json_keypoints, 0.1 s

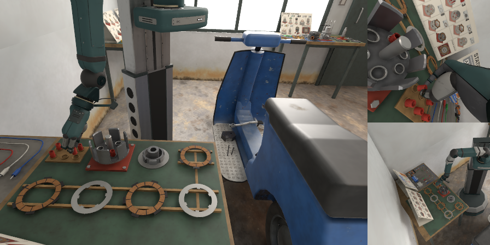R 187 -541 53, -28 -23 -93, 64 -77 0, 4, tips 15 32 124, 16 58 125, 7 44 70. Base. Camera 790 -666 499, -56 61 -55, 72 69 3
{"arm": {"points": [220.2, -512.6, 164.2, 179.1, -531.6, 52.5, 194.2, -549.8, 52.5], "thumb": [15.3, 32.2, 123.9], "index": [16.4, 57.8, 125.2], "middle": [6.7, 44.0, 70.2]}, "base": [0.0, 0.0, 0.000]}

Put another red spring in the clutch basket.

{"arm": {"points": [222.7, -509.9, 209.0, 182.7, -530.4, 97.3, 195.4, -545.8, 97.4], "thumb": [15.4, 38.2, 122.0], "index": [16.4, 52.8, 123.2], "middle": [6.7, 44.0, 67.2]}}
